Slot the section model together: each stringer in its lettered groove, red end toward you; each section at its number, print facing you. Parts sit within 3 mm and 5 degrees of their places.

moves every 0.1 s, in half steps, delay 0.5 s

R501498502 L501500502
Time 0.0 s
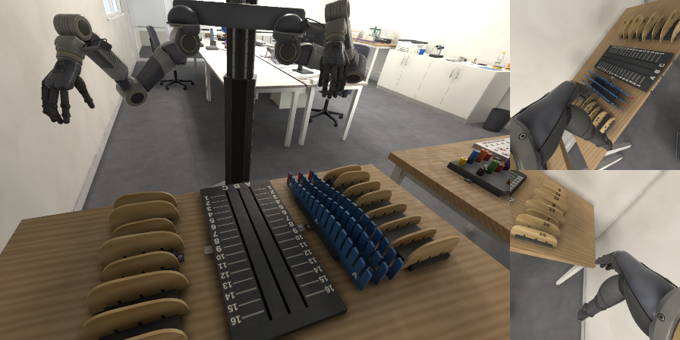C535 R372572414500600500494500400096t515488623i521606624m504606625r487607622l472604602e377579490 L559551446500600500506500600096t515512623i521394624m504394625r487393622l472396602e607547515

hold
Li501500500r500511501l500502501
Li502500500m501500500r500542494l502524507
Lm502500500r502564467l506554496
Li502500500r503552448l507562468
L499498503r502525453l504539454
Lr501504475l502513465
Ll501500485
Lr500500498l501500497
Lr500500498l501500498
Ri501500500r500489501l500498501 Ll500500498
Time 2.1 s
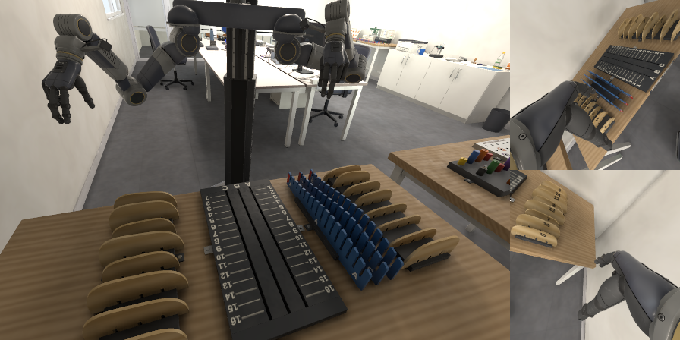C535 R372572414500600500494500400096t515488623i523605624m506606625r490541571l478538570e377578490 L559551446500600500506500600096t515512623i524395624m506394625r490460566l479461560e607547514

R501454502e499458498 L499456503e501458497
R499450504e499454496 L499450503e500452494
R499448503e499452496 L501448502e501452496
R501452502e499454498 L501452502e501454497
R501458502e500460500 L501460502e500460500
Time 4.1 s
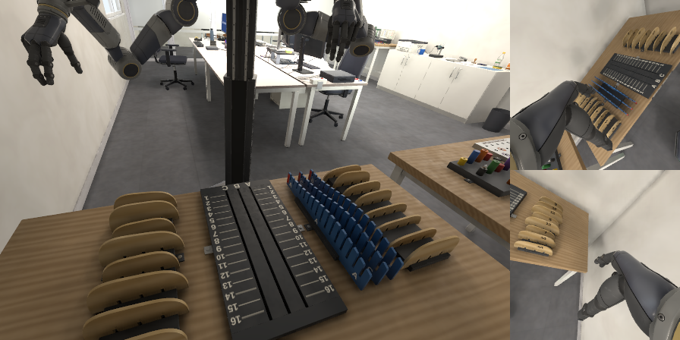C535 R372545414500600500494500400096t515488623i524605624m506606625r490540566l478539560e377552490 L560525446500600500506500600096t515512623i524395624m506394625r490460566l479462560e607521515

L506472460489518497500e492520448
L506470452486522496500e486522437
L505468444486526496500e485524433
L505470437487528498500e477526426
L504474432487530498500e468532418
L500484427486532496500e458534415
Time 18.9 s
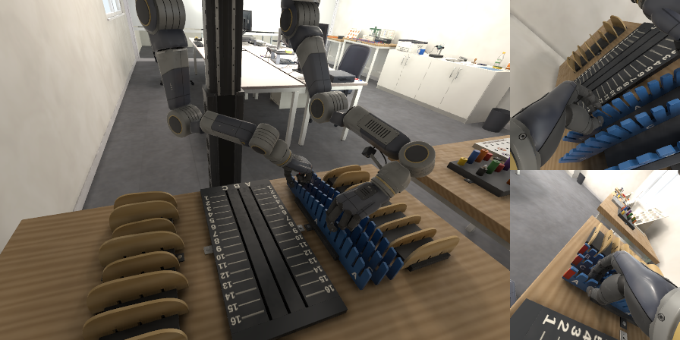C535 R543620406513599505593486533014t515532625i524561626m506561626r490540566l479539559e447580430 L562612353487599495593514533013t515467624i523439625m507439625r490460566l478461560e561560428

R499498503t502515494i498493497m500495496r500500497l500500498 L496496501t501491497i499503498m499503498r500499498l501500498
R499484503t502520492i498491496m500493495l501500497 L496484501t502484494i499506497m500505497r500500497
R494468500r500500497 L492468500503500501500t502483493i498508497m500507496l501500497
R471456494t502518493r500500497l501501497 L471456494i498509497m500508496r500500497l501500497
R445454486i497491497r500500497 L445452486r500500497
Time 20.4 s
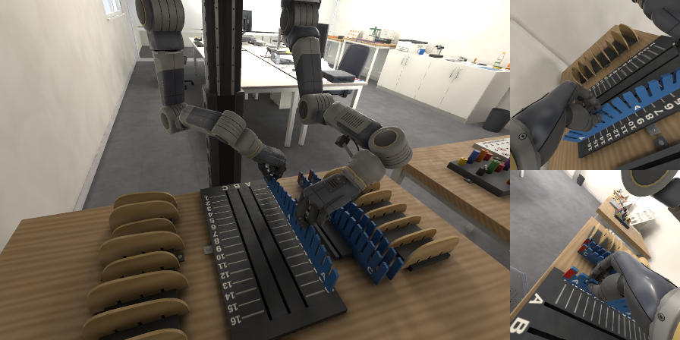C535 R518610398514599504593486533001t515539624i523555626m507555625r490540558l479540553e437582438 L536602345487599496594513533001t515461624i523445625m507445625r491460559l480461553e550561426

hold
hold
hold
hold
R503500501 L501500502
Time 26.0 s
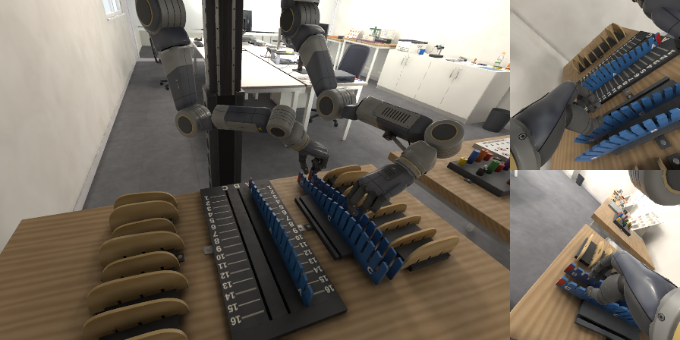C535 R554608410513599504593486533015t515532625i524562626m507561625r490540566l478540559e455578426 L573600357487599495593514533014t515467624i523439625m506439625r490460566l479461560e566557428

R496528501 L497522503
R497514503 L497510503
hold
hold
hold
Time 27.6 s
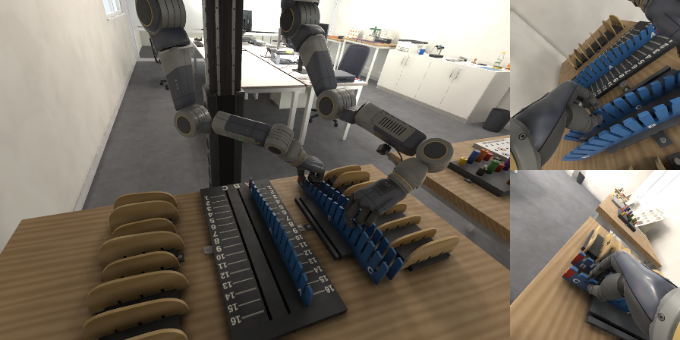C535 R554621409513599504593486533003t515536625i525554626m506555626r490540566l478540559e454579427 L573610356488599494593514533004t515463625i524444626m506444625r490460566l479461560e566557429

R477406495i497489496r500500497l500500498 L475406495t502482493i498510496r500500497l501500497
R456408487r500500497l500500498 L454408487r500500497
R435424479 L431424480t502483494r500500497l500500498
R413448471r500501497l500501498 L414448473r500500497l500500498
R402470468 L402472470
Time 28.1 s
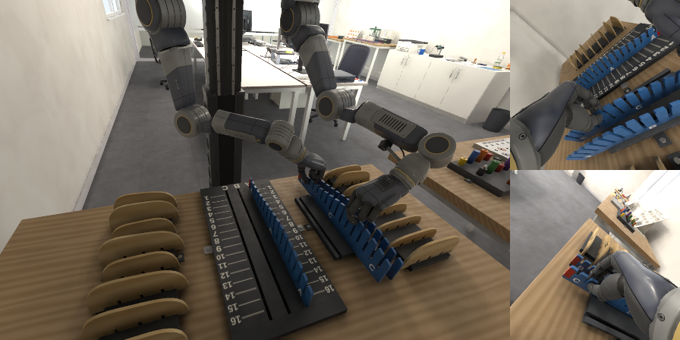C535 R554617409513599504593486533001t515539624i524555626m506554625r490540563l479540557e454579426 L573606356487599495593514533001t515462624i524446626m507445625r490459564l479461558e566557429

R397488465r500501498l500501498 L397488467r500499497l500499498
R397496465501498502500 L397496467
R397500465r499501498l500501498 L398500469
R397500465 L398500469r499499498l500499498
R397502465 L397502467
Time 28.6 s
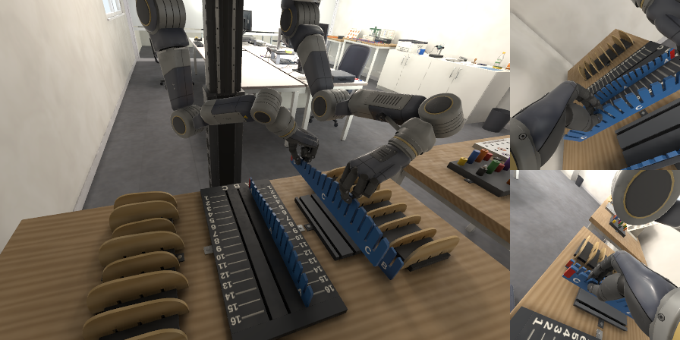C535 R540596404514599504593486533001t515539624i524554626m506554625r490540559l479540554e450580427 L559585351487599495593513534001t515462624i525446625m506446625r490460560l479461555e560557425

R399508467r500502499 L400510469
R406530469 L407532473i497510496m500506497r500498499l500499499
R420554473 L421556477
R446574481 L447574485
R470580491 L472580492
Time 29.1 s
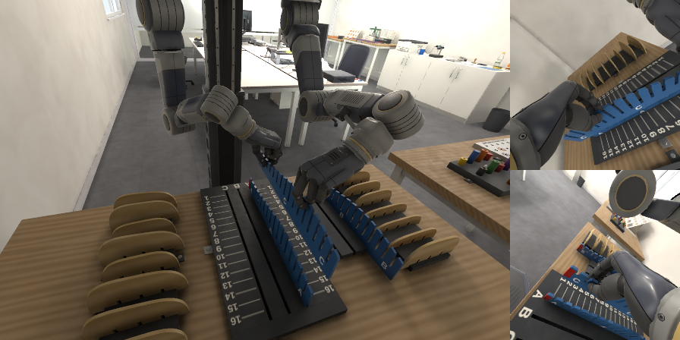C535 R512594395514599504593486533001t515539624i524554626m506554625r490542556l478542552e440581434 L531583342487599495593513534001t515462624i525446625m505446625r490459557l479459552e549557421

R489564497 L489566499
R496540501t500517494 L499542503
R501518502 L503520503
hold
hold
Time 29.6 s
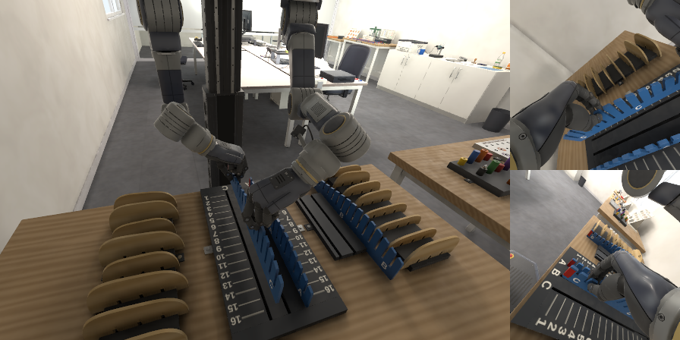C535 R490605387514599505593486533001t515539624i524555626m506554625r490543556l478542551e436582441 L508594334488599496593513534001t515462624i524446625m506446625r490457555l478458550e539555418

hold
R501504502 L501502504
R501508502499500498500 L499504503497500499500
R501508502 L499504503
R499508503 L499506504
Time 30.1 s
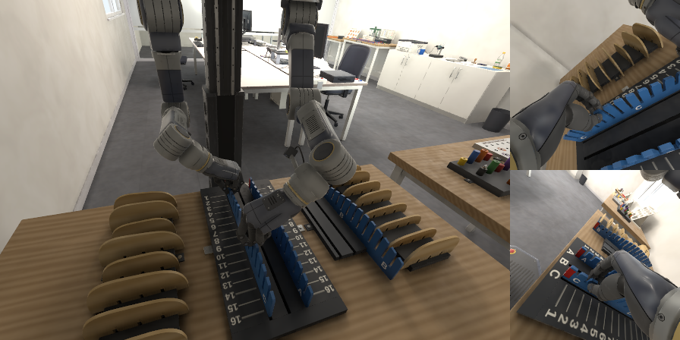C535 R488616387513599505593486533001t515539625i524554626m506554625r490543556l478542551e435582443 L507604334487599495593514534001t515462624i524446625m506446625r490457555l478458550e538556418

R499510503498500501500 L501508504
R501512502 L501510502
R501512502500500500500 L501514502502500499500
R500510500503500501500 L501516502
R500506500 L501510502
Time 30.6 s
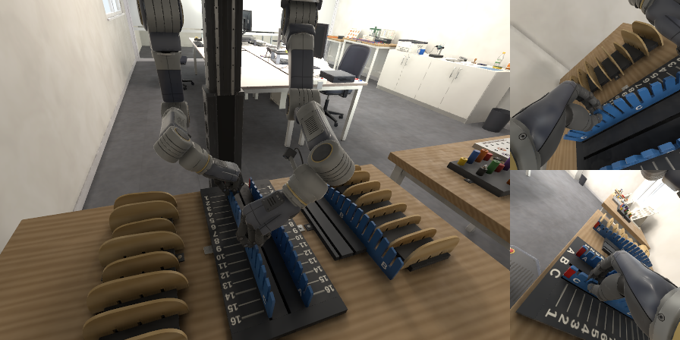C535 R488617387514599504593486533001t515539625i524554626m506554625r490543556l478542551e435582443 L507606333488599494593513533001t515461624i524446625m506446625r490457555l478458550e538556418

hold
hold
Rt500509497i499495498m500496498 Lt501491497i498506498m500503499
Rt501500500i500499500m500499500 Lt501500500i500501500m500501500
Rt500498500i500502500m500502500 Lt500502500i500498500m500498500
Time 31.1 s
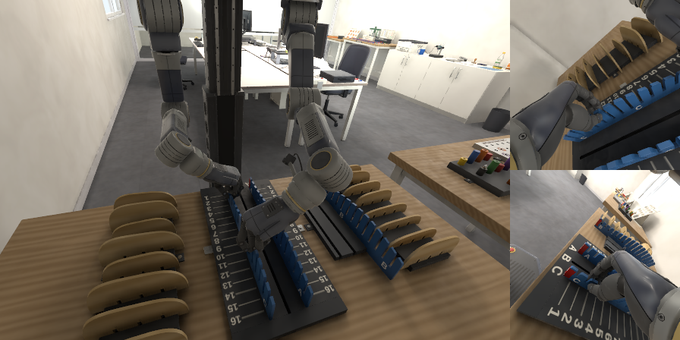C535 R488621386513599505593486533001t515539625i524554626m506554625r490543556l478542551e435582443 L507609333488599495593513534001t515461624i524446625m506446625r490457555l478458550e538555417

R501496502t500497500i500503500m500503500 L501498502t500503500i500497500m500497500
R501480502t500497500i500504500m500504500 L501482502t500503500i500496500m500496500
R506460505t500495500i500506500m500505500r500499502l500499501 L506462505t500504500i500494500m500495500r500501502l500501501
R527444512t500497500r500496503l500500503 L535454516501500502500i500496500r500504504l501502505
R555440522i500502499r500499505l500499503 L565456528r500501505l500502504
R579462532r500499504l501497504 L586472534r500501503l501502506
R596488537r500500507l501498505 L597490536r500500506
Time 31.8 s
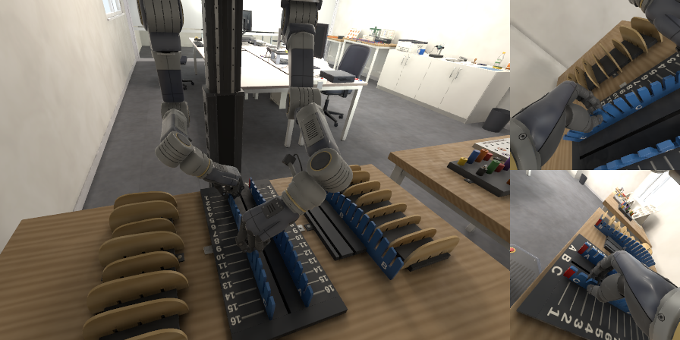C535 R488620386513599505593486533006t515536625i524557626m506557625r490543556l478542551e435582443 L507609333488599495593513534006t515464624i524443626m506443625r490457555l478458550e538555417

R602498537r500499505l500500503 L600500538l501501504
R601498535r500500504l500501503 L597500536r500501505
R600500538l500500502 L597498536r500500502
R598500538r500500501 L598496538
R600498538 L598498538
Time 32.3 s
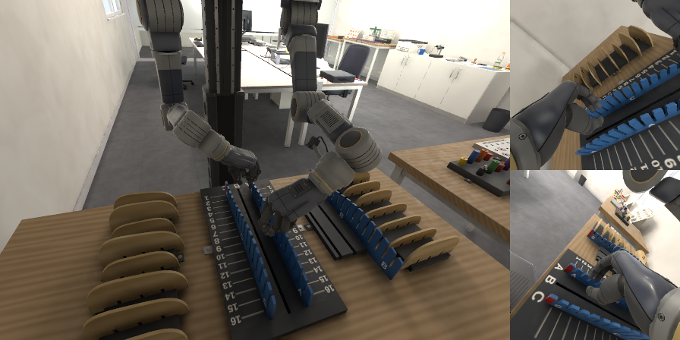C535 R502608392513599505593486533014t515532625i524561625m506561625r490541561l478539555e436582440 L522600339487599495593514534014t515468624i524439626m506439625r490459560l478461556e544559421

R600498538 L597498536
R600500538e554488472 L597498536500502500500
R597500536 L596498537
R592498534 L589498535
R583498530 L579498530
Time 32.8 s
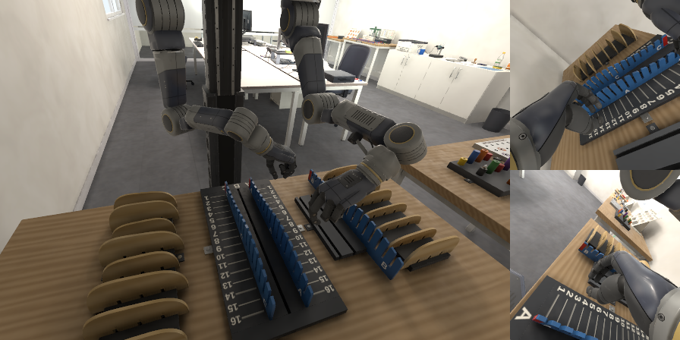C535 R530608401512599505593487533014t515532625i524561625m506561625r490540566l478539559e441581433 L550600349487599495593514534014t515468624i524439626m506439625r490460566l479461559e554561426

R560498523 L557498522
R535500512 L534498514
R514500504 L513498508
hold
R498498501
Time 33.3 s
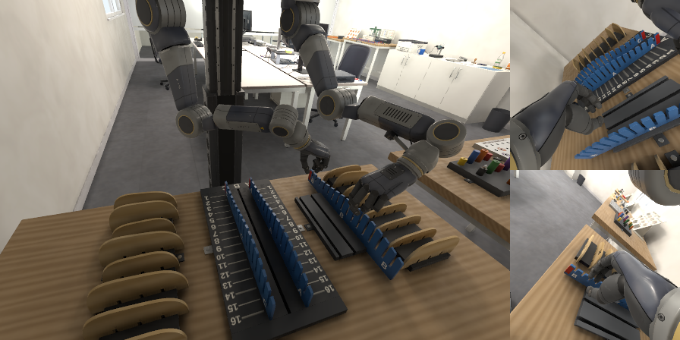C535 R557608411512599505593487533014t515532625i524561625m506561625r490540566l478539560e456578425 L576600358486599495593515533014t515468624i524439626m506439625r490460566l479461559e566557428

R498498501
R498502501 L496500501
R499514498 L497510499
R499530498 L497524499
R497542499 L496536499
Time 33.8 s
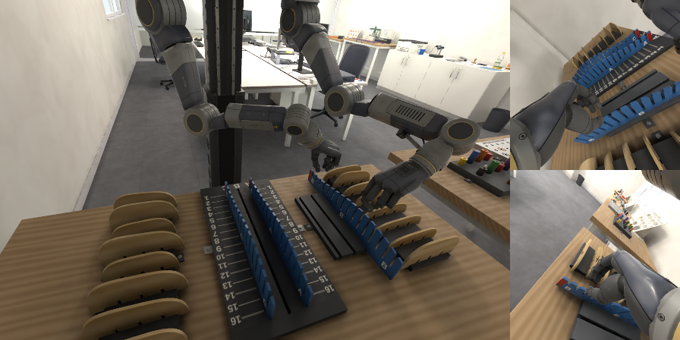C535 R564608414513599505593486533014t515532625i524561625m506561625r490540566l478539560e462575423 L584600361487599495593514533014t515468624i524439626m506439625r490460566l479461559e571554429

R498546501499500498500 L496542501499498498500
R498540501 L497534503
R496528501 L497524503
R497514503 L498510501
hold
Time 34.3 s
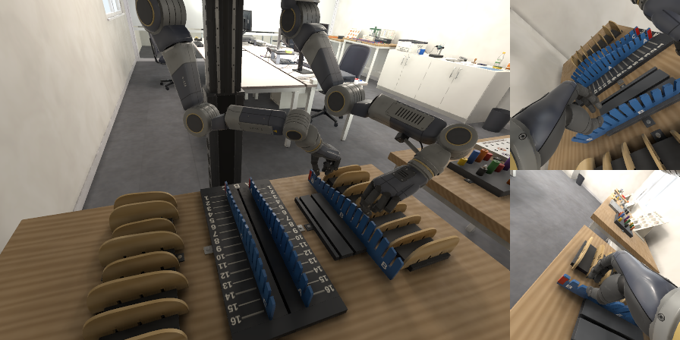C535 R565613413513599505593486533014t515532625i524561625m506561625r490540566l478539560e462575423 L584604360487599496593514533014t515468624i524439626m506439625r490460566l479461559e572553428

hold
L497498503
Rt500505500i500497500m500496500 Lt500496500i500505500m500503501
Rt500506500i500496500m500495500 Lt500495500i500506500m500504501
Rt500506500i500496500 L496498501497500499500t500495500i500506500m500505500
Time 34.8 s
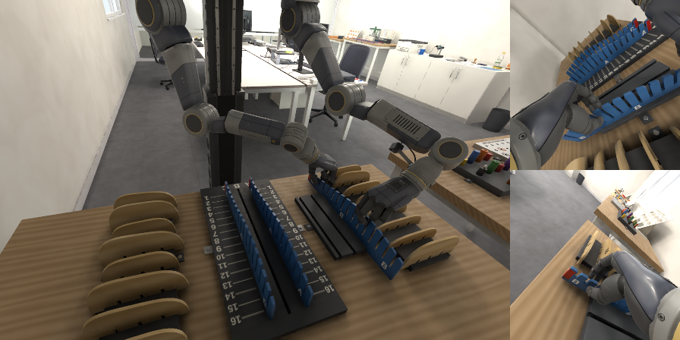C535 R565621413513599505593486533014t515532625i524561625m506561625r490540566l478539560e461576423 L584611360487599495593513534014t515468624i524439626m506439625r490460566l479461559e572553428

Rt500506499i500495500m500495500 Lt500495500i500507500m500506500
Rt500501499i500495500m500495500 Lt500495500m500506500
Ri500495500m500499500 Lt500500499i499502499m500505500
Rt500506498i499499499m500498498 Lt500493498i498506498m500502498
Rt501515495i499498498m500497497r500500498l501500498 Lt501485494i498508496m500504496r500500497l500499498
R498496501t502521493i498495497m500493496r500500497 L499494503t502479492i498510496m500506495l501500497
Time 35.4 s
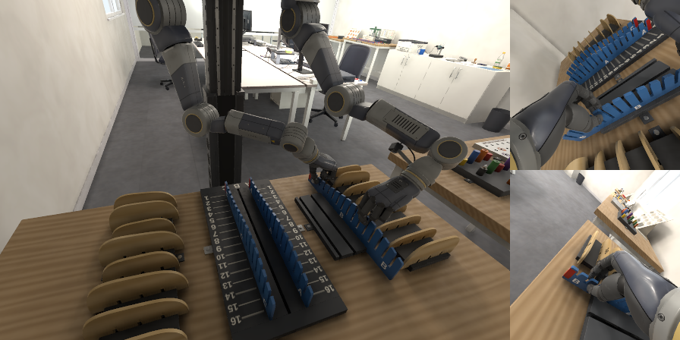C535 R565621413513599505593486533005t515537625i524557625m506557625r490540566l478539560e461576423 L583611360488599494593513534005t515464625i524444626m506443626r490460566l479461559e571553428

R498480501i498492497l501501497 L499480503t502481493r500500497
R496458501t502517494m499492496r500500497 L496460501503500501500r500500497l501499498
R491432499r500500497l501500498 L489432499r500500497l501500498
R482414495m499491496r500500497l500500498 L480410498l500500498
R463412491r500500497l500500498 L462410491r500500497l500500498
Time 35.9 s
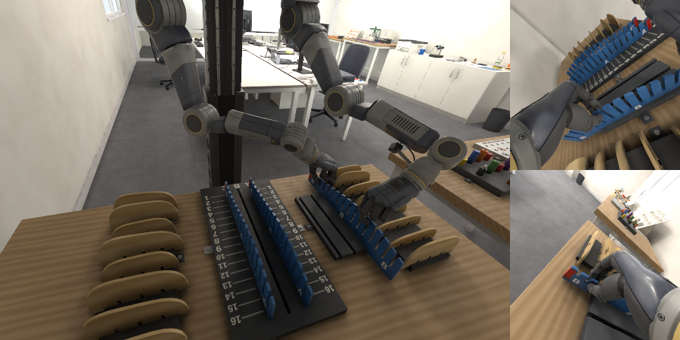C535 R565621413513599505593486533002t515539624i524556625m506555625r490540565l479539559e461576423 L584611360488599494593513534001t515463625i524447626m506446625r490460564l479461558e571554429

R444422482 L443422485
R425444475r500501497l500501498 L423444476r500499497l500499498
R411466471 L411464471
R404484469 L405482471
R402494468r499501498l500501498 L404492469r499499499l500499499
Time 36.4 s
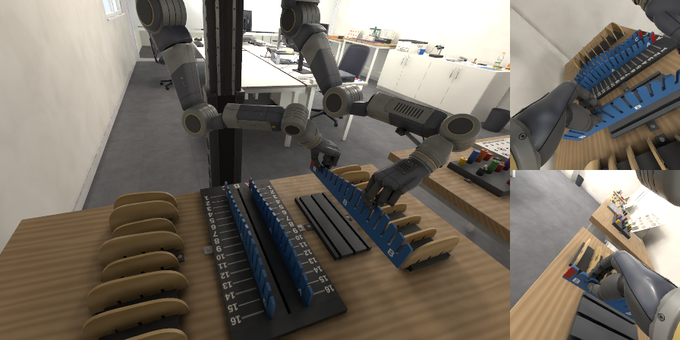C535 R562605412514599504593485533001t515540624i523556625m507556625r490540561l479540555e461575423 L581595359488599495593513534001t515462624i525447626m507446625r490460560l479461554e570554428

R402500468 L404498469
R404502467 L402498470
R404500467r500502499 L402498470m499507497r500499499l500499499
R402500468 L404498469
R402502468 L404500469
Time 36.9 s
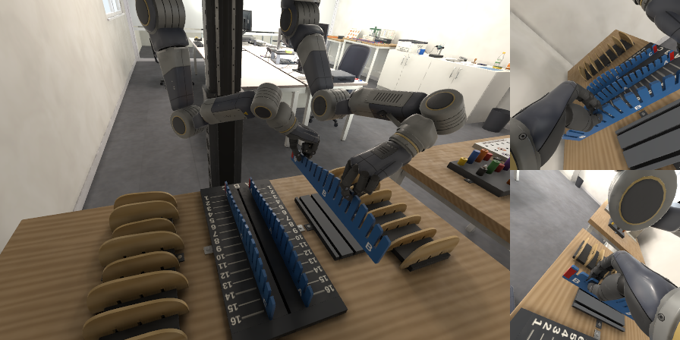C535 R540594405514599504593485533001t515540624i523556625m507555625r490541558l479541553e451579425 L559584352488599496593513534001t515462624i525447626m507446625r491459557l479460552e561557425

R406508469 L407506473
R425534475 L426532477
R447564483 L447562485
R470580491 L472578492
R486578496 L491578499
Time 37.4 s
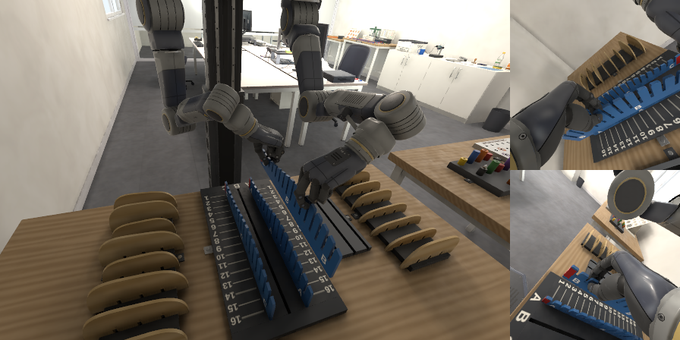C535 R514594396514599504593485533001t515540624i523556625m507555625r490543556l478542551e441581433 L532584343488599496593513534001t515462624i525446626m506446625r490458556l478458551e550558422

R496558501 L499560503
R499536503 L501536504
R501516502 L501514504
hold
L501498502
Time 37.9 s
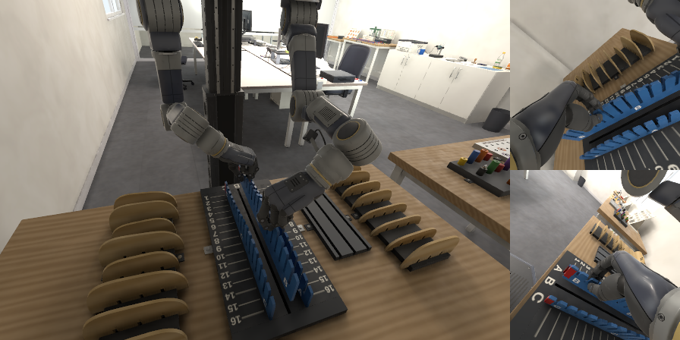C535 R498608390514599505593485533001t516540624i523556625m507555625r490543556l478542551e436582440 L517598337488599496593513534001t515462624i525446626m506446625r490458556l478458551e543558420

hold
hold
hold
R501498502
L501498504
R503498501
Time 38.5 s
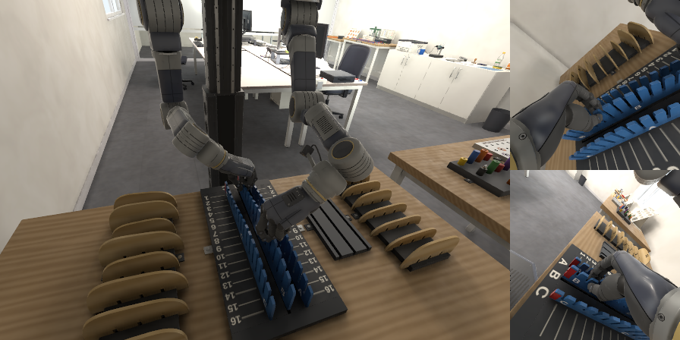C535 R498615390514599505593486533001t515540624i523556625m507555625r490543556l478542551e435581443 L517605337487599495593513534001t515462624i525446626m506446625r490458556l478458551e542559421

hold
R501498502t501515495
hold
R498502501499500498500 L499498503499500498500
R496508501498498494500 L497502503498498494500
R494510502500498494500 L495504504498498494500
R496510501 L497506505
R498510501 L501508504
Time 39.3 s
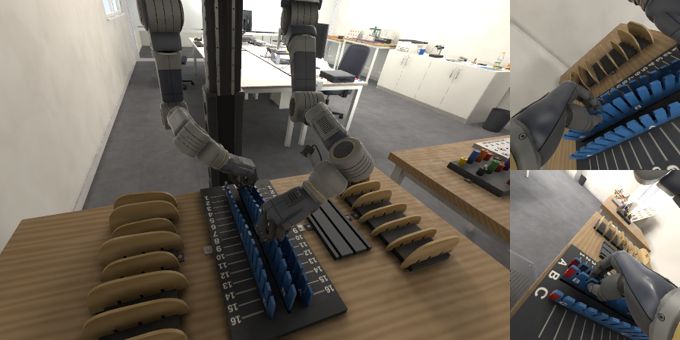C535 R499615390514599505593486533001t515539624i523556625m507555625r490543556l478542551e435581442 L517605337487599495593513534001t515462624i525446626m506446625r490458556l478458551e542559421

R501510502 L501512504
R501510502 L501514502502500499500
R500512500 L501516502
R500508500502500499500 L501512502502500499500
R500502500
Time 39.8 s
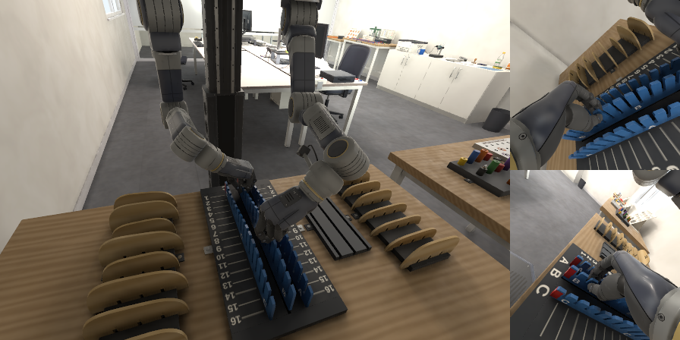C535 R498617390517598505592483534001t515539624i523556625m507555625r490543556l478542551e434581443 L517606337491599494593511535001t515462624i525446626m506446625r490458556l478458551e542560422

L499498503
hold
hold
Rt500508498i499496499m499495498 Lt502491497i498505498m500504498
Rt499500500i500499500m500499500 L501498502498500501500t500501500i500501500m500501500
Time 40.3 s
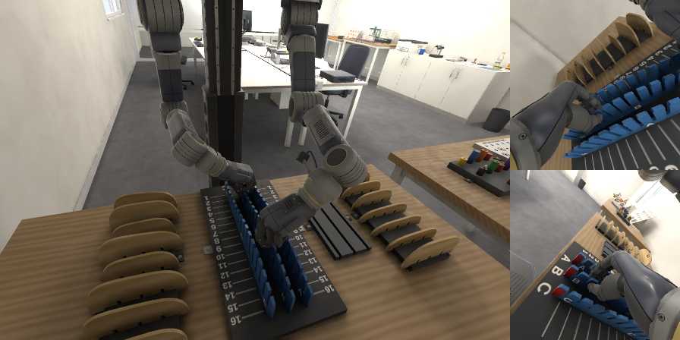C535 R498620390517598506592482534001t515539624i523556625m507555625r490543556l478542551e434581443 L517610337491599496593510535001t515462624i525446626m506446625r490458556l478458551e542559421

Rt500498500i500501500m500501500 Lt500502500i500498500m500498500
R501498502t500497500i500503500m500503500 L501496504t500502500i500497500m500497500
R501482502t500497499i500504499m500504499 L501478504t500503500i500495500m500496500
R496460501t500495500i500505500m500505500r500499502l500499501 L502458506502498499500t500505500i500492500m500495500r500501502l500501501
R483444499501504502500t500496500i500503500m500503500r500496503l500500503 L512450519502492499500t500503500i500495500r500503503l501503503
R472440496501510502500r500499505l500499503 L527456538500486500500i499497499r500501506l500501504
R465456496501522502500m499500500r500499503l501498506 L543472558502476499500m500499500r500501504l500501503
R463478495501532504500r500501505 L556490572502466499500r500500503l500499504
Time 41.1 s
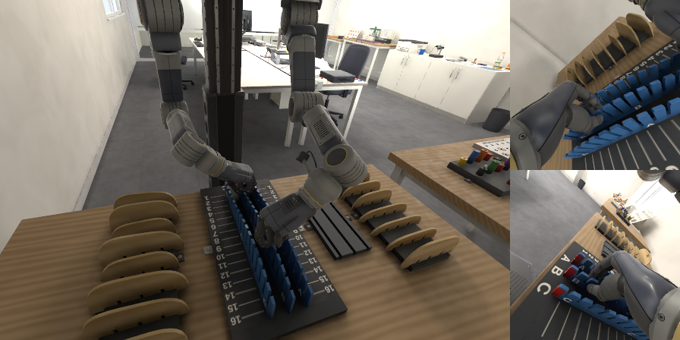C535 R498620390517598506592482534005t515537625i524557626m507557626r490543556l478542551e434581443 L517610337491599495593510535005t515465625i525445626m506444625r490458556l478458551e542559421

R456490493503534503500r500499505l500500503 L561500579502462499500r500500502l501501504
R449494491503534503500r500499505l500500502 L561502581503462501500r500500502l501501504
R444496490501536504500r500500502 L563500579504464499500r500500502
R444494490501536504500r500500501 L563500579504464499500i500501500r500500502
R444494490501536504500l501500501 L560502578502462499500r500500502
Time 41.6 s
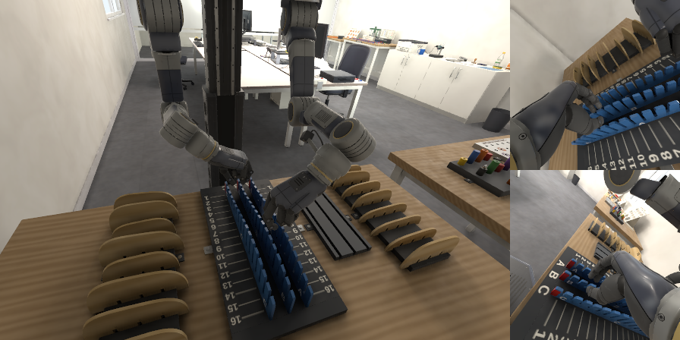C535 R493607389516599504595483525014t515532625i523561625m507561625r490541560l478540555e434581445 L523599344492600495588510546014t515468624i524438625m507439625r490460561l478460555e543566430

R446494490501536504500 L558504578502462499500r500500502
R446494490501536504500 L558502578504464499500
R446494490501536504500 L559502576504464499500
R447496492501534504500e494490529 L558502576504464499500
R447496492501534504500 L556504579504464499500
